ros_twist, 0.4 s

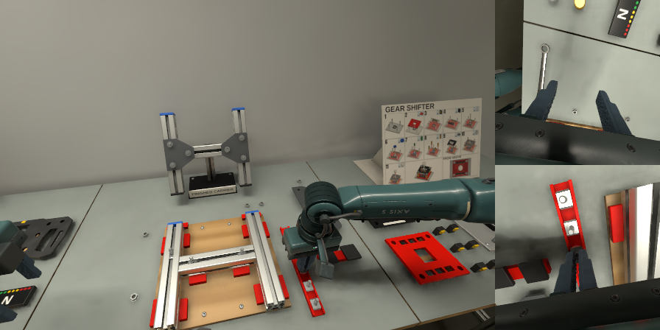R 358 -199 890, 0 0 -100, -1 100 0, 6. L 349 336 992, 0 0 -100, 100 0 0, 58. Base. Camera 115 -16 1381, 79 -15 -59, -18 -98 0

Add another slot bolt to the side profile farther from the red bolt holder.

right_twist: {linear: {x: -0.029, y: 0.105, z: 0.115}, angular: {x: 0.00, y: 0.00, z: 0.00}}
right_gripper: {position: 0.000}
left_twist: {linear: {x: 0.000, y: 0.000, z: 0.000}, angular: {x: 0.00, y: 0.00, z: 0.00}}
left_gripper: {position: 0.058}
cmd_vel: {linear: {x: 0.000, y: 0.000}, angular: {z: 0.000}}
